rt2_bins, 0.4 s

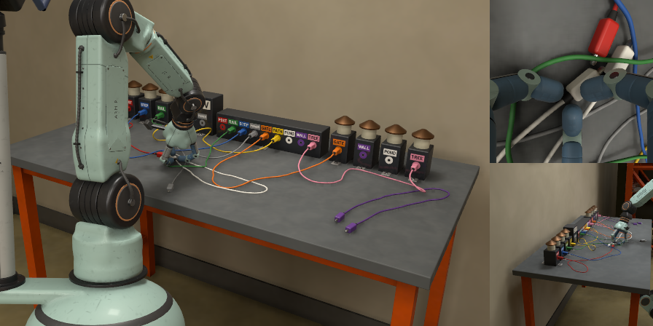R 405 -93 7, 42 22 -88, 79 -56 24, 17, tips 0 -16 132, 15 8 132, -13 9 132. Base. Camera -1051 -278 582, 93 -1 -37, -1 -100 2

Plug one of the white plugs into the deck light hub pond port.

0 128 128 128 128 129 127 255 128 135 129 126 126 129 133 125 129 128 128 128
